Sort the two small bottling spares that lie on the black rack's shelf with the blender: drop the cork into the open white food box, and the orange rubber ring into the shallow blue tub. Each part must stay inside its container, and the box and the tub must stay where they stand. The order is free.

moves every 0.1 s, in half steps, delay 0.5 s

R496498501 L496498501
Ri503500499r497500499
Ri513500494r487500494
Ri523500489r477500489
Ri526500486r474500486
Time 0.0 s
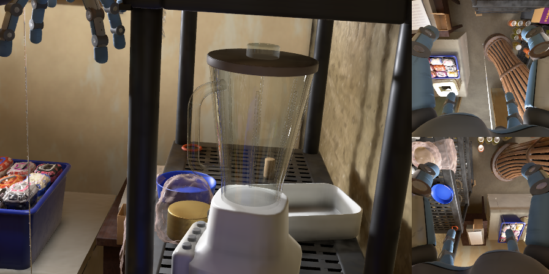C517 R441540507500600500432500573195t500390679i609500679m500609679r391500679e442502409 L435529606500600500568500427195t500610679i610500679m500390679r390500679e348489655

Ri522500486r478500486
Ri515500488r485500488
Ri509500492r491500492
hold
Rt500501500
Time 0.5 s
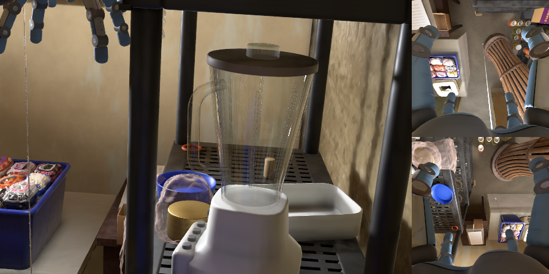C517 R441540508500600500432500573195t500390679i626500672m500609679r374500672e442502409 L435529606500600500568500427195t500610679i610500679m500390679r390500679e348489655

R494502499t500506500m500494500
R494504499t500511500m500489500
R496504501t500511500m500489500
Rt500509500m500489500
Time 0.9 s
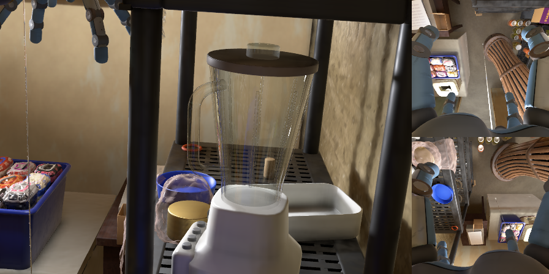C517 R441540508500600500432500573195t500390679i644500659m500609679r356500659e442502409 L435529606500600500568500427195t500610679i610500679m500390679r390500679e348489655

Rt500506500m500489500
Rt500505500m500489500
Rt500505500m500489500
Rt500507500m500489500
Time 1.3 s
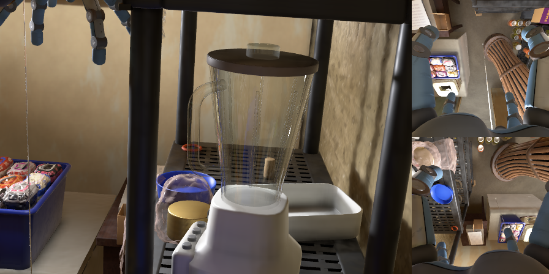C517 R441541507500600500432500573183t500399679i645500658m500601679r355500658e442503409 L435529606500600500568500427195t500610679i610500679m500390679r390500679e348489655

R493498500t500508500m500489500
R490496499t500508500m500489500
Rt500508500m500489500
Rt500508500m500489500
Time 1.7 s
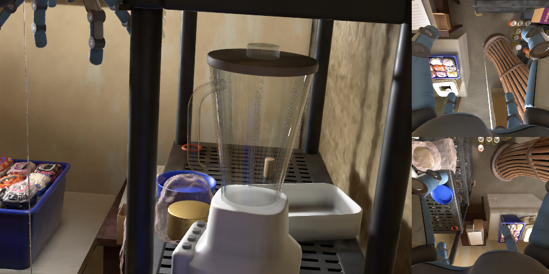C517 R441541508500600500432500573161t500408679i645500658m500588679r355500658e442503409 L435529606500600500568500427195t500610679i610500679m500390679r390500679e348489655

Rt500508500m500488500
Rt500508500m500488500
Rt500508500m500488500
R496502501t500510500m500487500 L494502499
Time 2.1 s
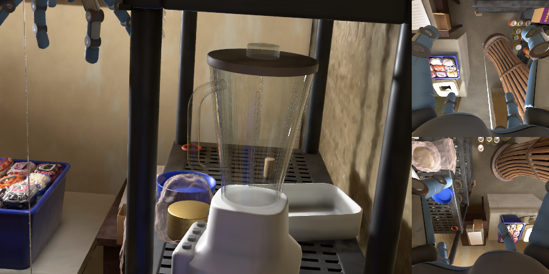C517 R441541507500600500432500573139t500417679i645500658m500575679r355500658e442503409 L435529606500600500568500427195t500610679i610500679m500390679r390500679e348489655

R494510499t500511500m500487500e505514504 L494510499e504514499
R494522499t500512500m500487496e505526504 L496522501e505528497
R496532501t500512499m500487490e503536505 L496532501e505538497
R496538501t500513500m500488488e504542502 L496540501e504544499
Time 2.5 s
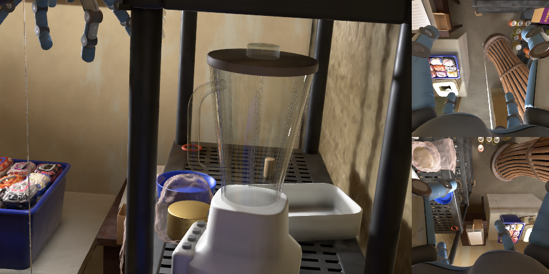C517 R441541507500600500432500573115t500427679i645500658m500561679r355500658e442503409 L435529606500600500568500427195t500610679i610500679m500390679r390500679e348489655

R496546501t500513499m500488488e506546501 L496548501e504548502
R496548501t500512495m500496494e504544502 L496548501e504546502
R496542501t500512489m500496496e504542502 L493542500e504542499
R494536499t500511486m500497498e504540502 L493536500e503542498
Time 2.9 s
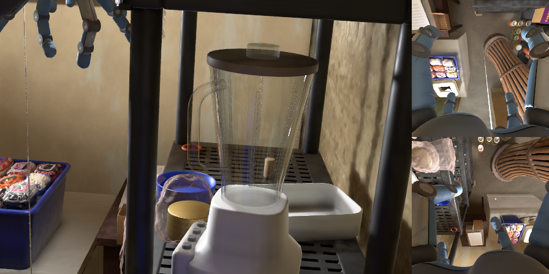C517 R441545507500600500432500573086t500440679i645500658m500546677r355500658e442506409 L435533606500600500568500427195t500610679i610500679m500390679r390500679e348492655

R494538499t500511489e504542502 L494538499e505542497
R496536501t500505499i499500501m500495497r501500501e505540504 L494536499e505542497
R496538501t500503501i496500504m500490494r504500504e505540504 L496538501e506544498
R496536501t500507498i494500505m500484490r506500505e504540502 L496538501e506542498
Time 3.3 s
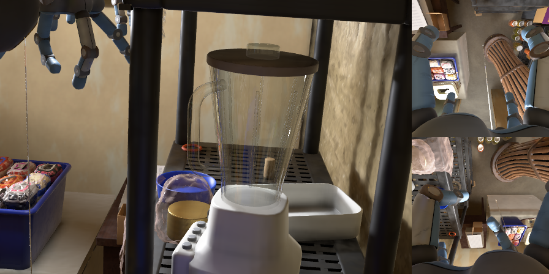C517 R441555508500600500432500573057t500457676i645500658m500534664r355500658e442515409 L435543606500600500568500427195t500610679i610500679m500390679r390500679e348502656

R496536501t500497499i501500499m500503502r499500499e504540502 L496536501e505540497
R496536501t500498498i503500498m500504503r497500498e504540502 L496536501e503540498
R496536501t500504495i498500501m500501501r502500501e504540502 L494536499e505542497
R496538501t500501499i502500498m500505503r498500498e504542502 L494538499e506544498
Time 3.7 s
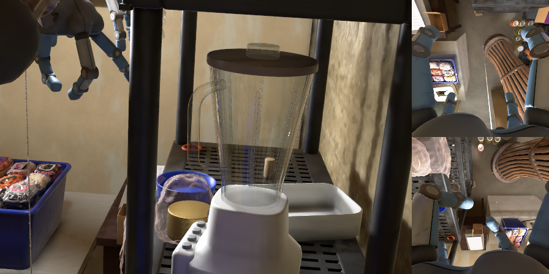C517 R441563507500600500432500573042t500468666i645500658m500529662r355500658e442524408 L434551606500600500568500427195t500610679i610500679m500390679r390500679e348510656

R494538499e504542502 L496538501e506544498
R494538499t500497502i504500497r496500497e504542502 L496538501e504542499
R496536501m500503501e504540502 L496536501e503540498
R496538501e505542504 L496540501e503542498
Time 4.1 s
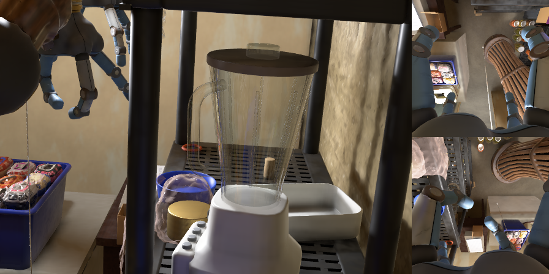C517 R441572508500600500432500573039t500468664i645500658m500526660r355500658e442532409 L435560606500600500568500427195t500610679i610500679m500390679r390500679e348519656

R496538501e505542504 L496540501e504544499
R496536501e504540502 L496536501e506542498
R497534499e502538503 L496532501e505540497
R497528499e502536503 L494528499e504538495
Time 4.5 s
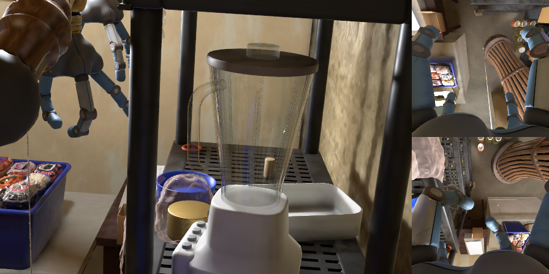C517 R441581507500600500432500573041t500469663i646500657m500530663r354500657e442541408 L435569606500600500568500427195t500610679i610500679m500390679r390500679e348528656

R496518501e503528505 L494520499e504528495
Le505514497
hold
R494500499
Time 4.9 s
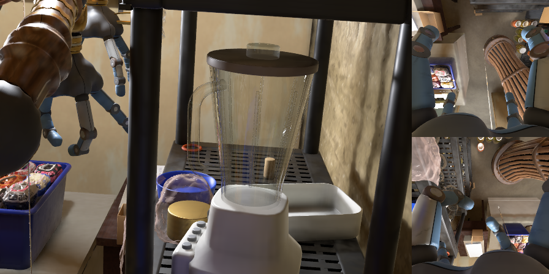C517 R441589508500600500432500573042t500469663i646500657m500531663r354500657e442549409 L435577606500600500568500427195t500610679i610500679m500390679r390500679e348536656

hold
hold
R512498514498498494500
R529498526498494489500
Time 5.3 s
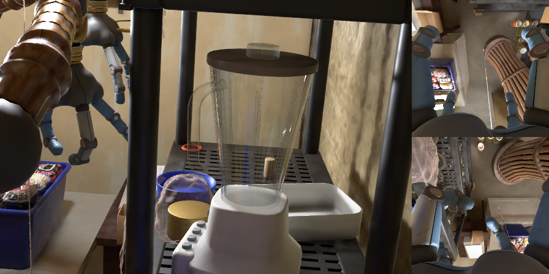C517 R441593508500600500432500573042t500469663i646500658m500531663r354500658e442555409 L434581606500600500568500427195t500610679i610500679m500390679r390500679e348542655

R544496538497490485500
R554494546495490482500
R566494552493488478500e541476562
R575496559491486475500e545478568
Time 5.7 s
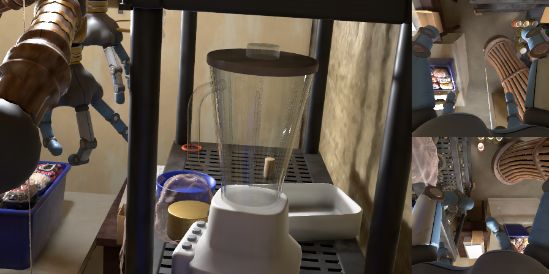C517 R441593508501600500432500573042t500469663i646500658m500531663r354500658e442555409 L434581606500600500568500427195t500610679i610500679m500390679r390500679e348542655

R580498560490486473500e540476572
R583500560488488474500e536474572
R587506555487488477500e534480573
R589514551486488478500e532486567
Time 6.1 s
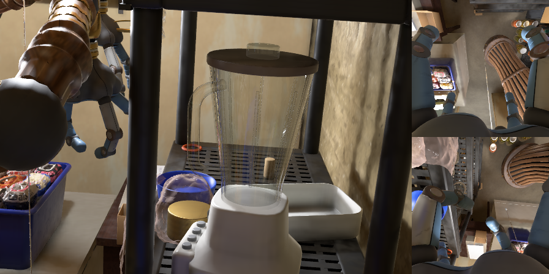C517 R453592516512599497427511568042t500469663i646500658m500531663r354500658e448550417 L435581606500600500568500427195t500610679i610500679m500390679r390500679e348542655

R589522544488488482500e532500560
R501498497500500500500
hold
R498500501
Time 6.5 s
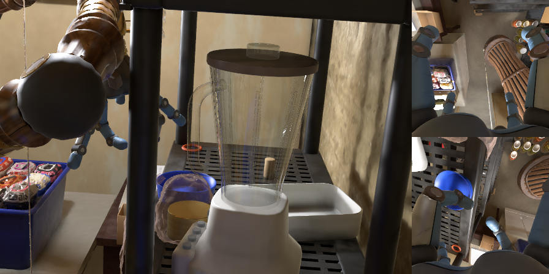C517 R472592529528595490424529558042t500469663i646500658m500531663r354500658e456545432 L434581606500600500568500427195t500610679i610500679m500390679r390500679e348542655

hold
hold
hold
L496504501
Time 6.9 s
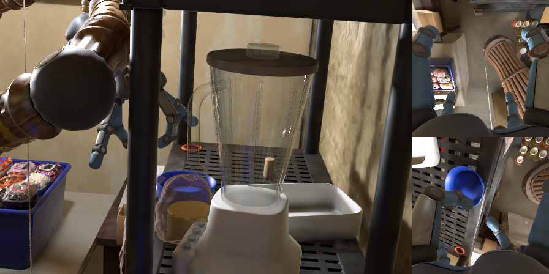C517 R478593531531594487423533555042t500469663i646500658m500531663r354500658e459543438 L434581606500600500568500427195t500610679i610500679m500390679r390500679e348542655

R497496499e499508506 L496512501e504516499
Re497516507 L496522501e503528498
Re496520508 L496528501e505534497
Re496520508 L496530501e505536497
Re497522509 L494532499e506538498
R494498502e497522509 L494530499e506536498
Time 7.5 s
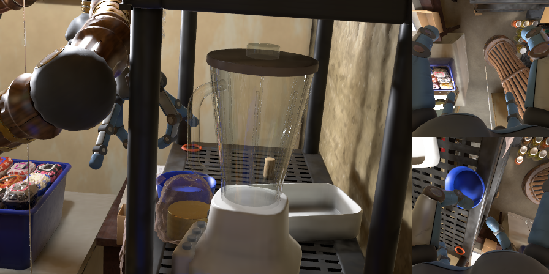C517 R478593531531594487424533556042t500469663i646500658m500531663r354500658e459544438 L434581606500600500568500427195t500610679i610500679m500390679r390500679e348542655

R496500501e498518508 L496526501e506530498
Re500514507 L496518501e504522499
L496510501e504514499
hold
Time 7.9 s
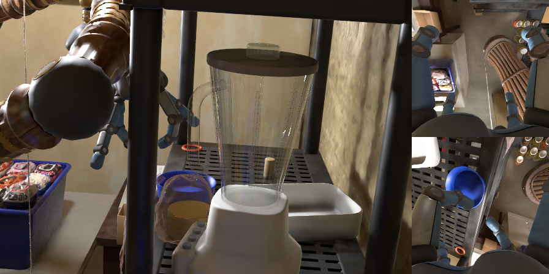C517 R478593531531594487424533556042t500469663i646500658m500531663r354500658e457547438 L435588606500600500568500427195t500610679i610500679m500390679r390500679e348548655

hold
hold
hold
hold
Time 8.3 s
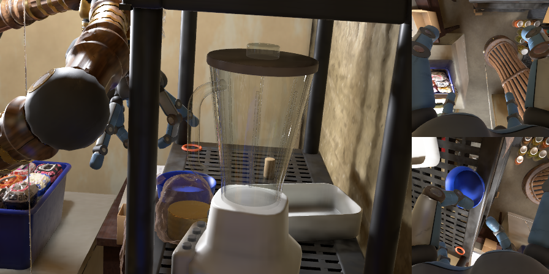C517 R478593531531594487424533556042t500469663i646500658m500531663r354500658e456551439 L434593606500600500568500427195t500610679i610500679m500390679r390500679e348554655

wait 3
R505500497499506496500
R517502493497510492500
R526504492496516491500
R536506493495520489500
R548508492494522487500
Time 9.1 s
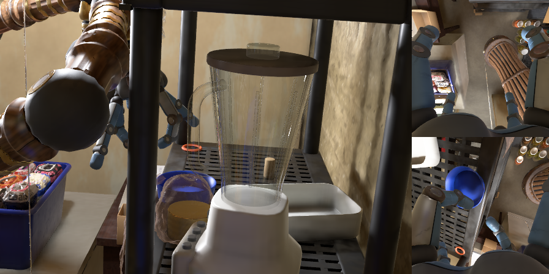C517 R478593531531594487424533556042t500469663i646500658m500531663r354500658e456551439 L434594606500600500568500427195t500610679i610500679m500390679r390500679e348555655

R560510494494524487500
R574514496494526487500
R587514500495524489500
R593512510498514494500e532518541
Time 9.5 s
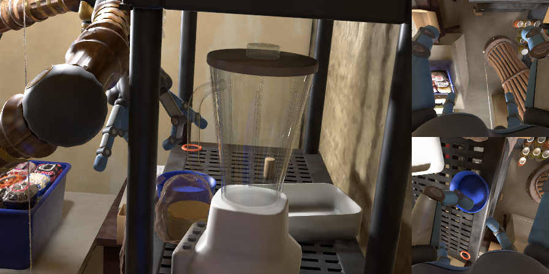C517 R482594530534592483429537560042t500469663i646500658m500531663r354500658e455549440 L434594606500600500568500427195t500610679i610500679m500390679r390500679e348555655

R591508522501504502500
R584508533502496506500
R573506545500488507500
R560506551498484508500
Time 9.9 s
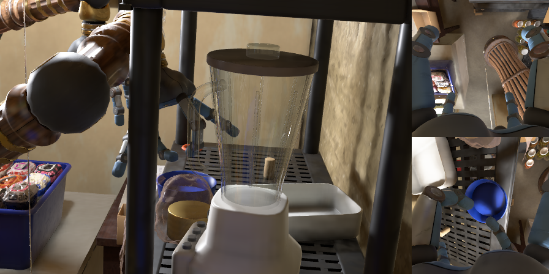C517 R496596528537588472445545570042t500469663i646500658m500531663r354500658e456546445 L434594606500600500568500427195t500610679i610500679m500390679r390500679e348555655

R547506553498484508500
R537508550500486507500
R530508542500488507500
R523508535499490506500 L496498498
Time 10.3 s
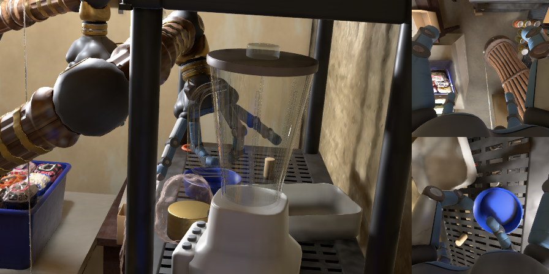C517 R516599532534589469448545573042t500469663i646500658m500531663r354500658e463550454 L435594606500600500568500427195t500610679i610500679m500390679r390500679e348555655

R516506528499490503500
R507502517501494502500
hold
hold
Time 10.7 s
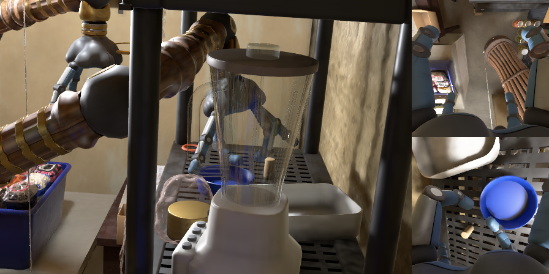C517 R528601543530591472438541566042t500469663i646500658m500531663r354500658e469554467 L434594606500600500568500427195t500610679i610500679m500390679r390500679e347555655

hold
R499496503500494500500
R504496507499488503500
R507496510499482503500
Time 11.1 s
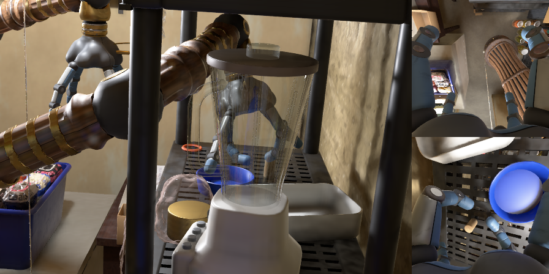C517 R533603549528592473432539562042t500469663i646500658m500531663r354500658e471557474 L435594606500600500568500427195t500610679i610500679m500390679r390500679e348554655

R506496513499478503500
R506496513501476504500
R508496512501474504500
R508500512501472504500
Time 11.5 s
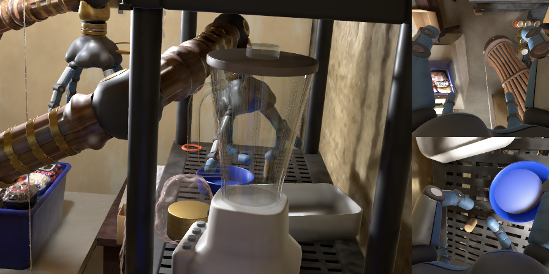C517 R533603549528592474431539561042t500469663i646500658m500531663r354500658e471557474 L434594606500600500568500427195t500610679i610500679m500390679r390500679e348554655

R508506516501474504500
R509510518501478504500
R510514522499480506500
R508518526501482504500
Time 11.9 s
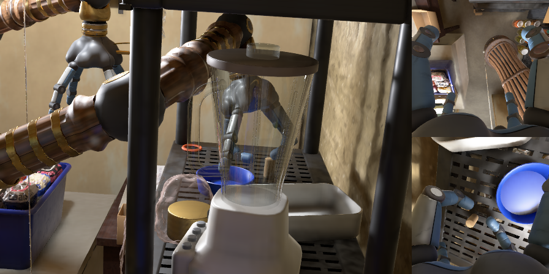C517 R536602552529593478421536549042t500469663i646500658m500531663r354500658e472558474 L434594606500600500568500427195t500610679i610500679m500390679r390500679e348555655

R508518526501486504500
R505514523501490504500
R502512521501492502500
R499506513
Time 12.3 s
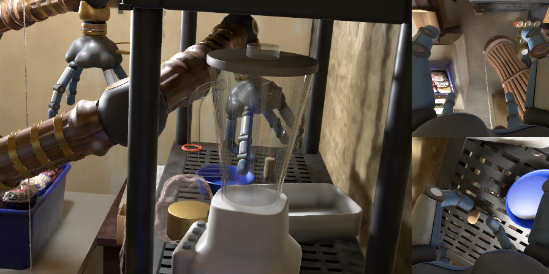C517 R538604555529594483411533533042t500469663i646500658m500531663r354500658e473560475 L434594606500600500568500427195t500610679i610500679m500390679r390500679e348555655

hold
hold
hold
hold
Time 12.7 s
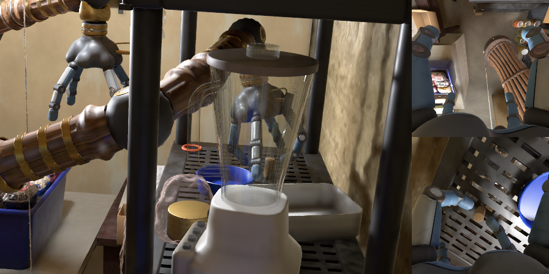C517 R541608561526595486407529523042t500469663i646500658m500531663r354500658e475564480 L434594606500600500568500427195t500610679i610500679m500390679r390500679e348555655

hold
hold
hold
R497496499
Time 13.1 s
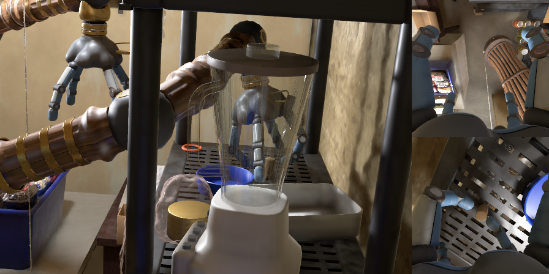C517 R541609563527595487407529521042t500469663i646500658m500531663r354500658e476564481 L434594606500600500568500427195t500610679i610500679m500390679r390500679e348554655

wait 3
Rt500506500m500495500
Rt500512500m500489500
Rt500512500m500488500
Rt500505500m500495500
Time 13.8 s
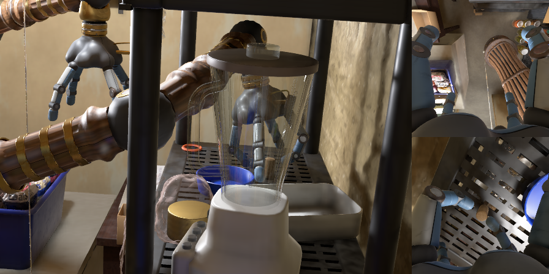C517 R542609563527595487407529521042t500469663i646500658m500531663r354500658e476564481 L434594606500600500568500427195t500610679i610500679m500390679r390500679e348555655

Rt500503498i498500502m500496497r502500502
Rt500504496i494500505m500493495r506500505
Rt500506495i493500506m500490493r507500506
Ri492500506r508500506
R496494498t500504498i492500506m500491495r508500506
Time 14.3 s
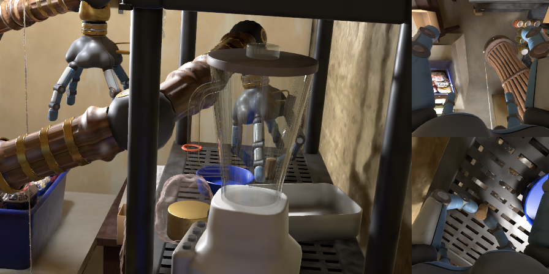C517 R542609563527595487407529521021t500480663i646500658m500521663r354500658e476564481 L434594606500600500568500427195t500610679i610500679m500390679r390500679e348555655

R498488489496500498500i492500506r508500506
R501482483495500496500i492500505r508500505
R501480480495500496500t500505498i492500505m500491494r508500505
R501484483i492500505r508500505
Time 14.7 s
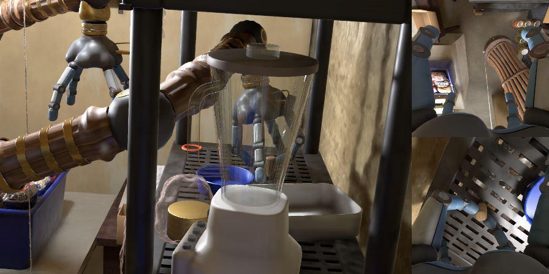C517 R542609563527595487407529521019t500482661i640500662m500520662r360500662e476564481 L434594606500600500568500427195t500610679i610500679m500390679r390500679e348555655

R499490491499500498500i492500505r508500505
Ri491500505r509500505
hold
hold
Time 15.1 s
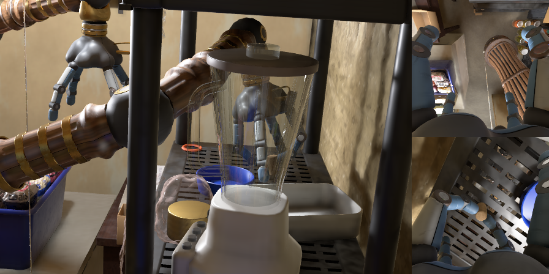C517 R542607560528595485407531520018t500482661i630500669m500520662r369500669e475563480 L434594606500600500568500427195t500610679i610500679m500390679r390500679e348554655

R499484484495500496500i497500501m500490493r503500501
R504470466492502491500
R509460448491502489500
R513458436488502489500i498500500r502500501
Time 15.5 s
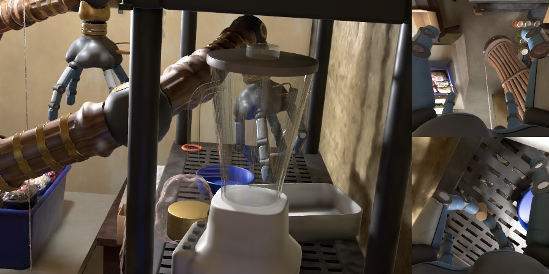C517 R543605559529594484407532520018t500482662i621500675m500520663r379500675e474562479 L434594606500600500568500427195t500610679i610500679m500390679r390500679e348555655

R518460421488502489500e488484472
R520466415486500490500e489488464
R522476414488500493500e489492462
R519486420492502498500
